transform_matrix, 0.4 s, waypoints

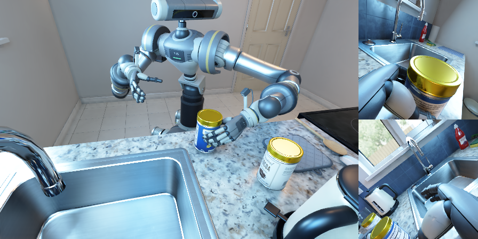R 573 125 1090, -18 95 -24, 98 16 -8, 81, tips 13 -20 99, 18 98 99, 3 99 100, -11 99 97, -24 96 80. L 548 347 983, 12 -83 -54, -99 -12 -2, 70, tips 13 -2 105, 17 -85 105, 3 -83 105, -11 -81 102, -23 -81 89. Camera 1014 513 1343, -71 -44 -55, -54 84 2
right matrix: 0.033 0.984 -0.175 0.573 0.250 0.162 0.955 0.125 0.968 -0.075 -0.241 1.090; gripper: 0.081; thumb: 0.013 -0.020 0.099; index: 0.018 0.098 0.099; middle: 0.003 0.099 0.100; ring: -0.011 0.099 0.097; little: -0.024 0.096 0.080
left matrix: 0.048 -0.992 0.116 0.548 -0.538 -0.123 -0.834 0.347 0.841 -0.022 -0.540 0.983; gripper: 0.070; thumb: 0.013 -0.002 0.105; index: 0.017 -0.085 0.105; middle: 0.003 -0.083 0.105; ring: -0.011 -0.081 0.102; little: -0.023 -0.081 0.089

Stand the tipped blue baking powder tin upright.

right matrix: 0.033 0.984 -0.175 0.573 0.251 0.161 0.955 0.125 0.967 -0.076 -0.241 1.089; little: -0.023 0.097 0.079
left matrix: 0.048 -0.992 0.115 0.548 -0.540 -0.123 -0.833 0.347 0.840 -0.022 -0.541 0.977; gripper: 0.072; thumb: 0.013 -0.001 0.105; index: 0.017 -0.086 0.105; middle: 0.003 -0.084 0.105; ring: -0.011 -0.082 0.102; little: -0.023 -0.082 0.089
